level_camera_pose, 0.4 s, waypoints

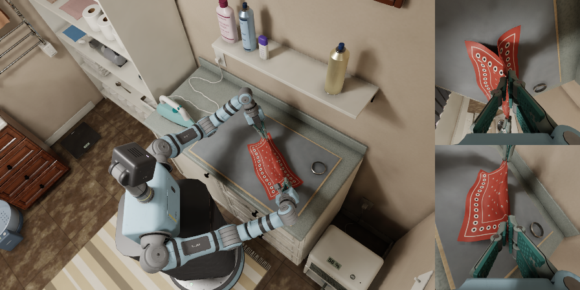R 62 1335 551, 6 61 79, 87 -42 26, 2. L -19 1334 814, 27 89 -36, 94 -17 29, 2. Camera 2319, -16 85 50, 98 18 0
R515834388506561579587458526002 L495833454527589464594483529002

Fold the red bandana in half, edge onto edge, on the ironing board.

R525824390505561579587458527005 L505823456527590465594484530002
